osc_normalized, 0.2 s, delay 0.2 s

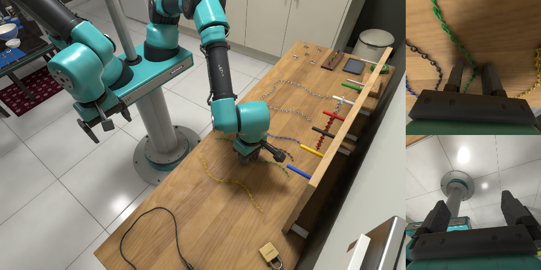R 470 -338 1002, 0 0 -100, 0 -100 0, 94. L 745 -53 812, 0 0 -100, -13 -99 0, 36. Camera 988 -419 1472, -50 39 -78, 69 72 -9

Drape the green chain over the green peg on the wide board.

[0.000, 0.000, 0.000, 0.000, 0.000, 0.000, -1.00, 0.000, 0.001, 0.000, 0.000, 0.000, 0.000, 1.00]
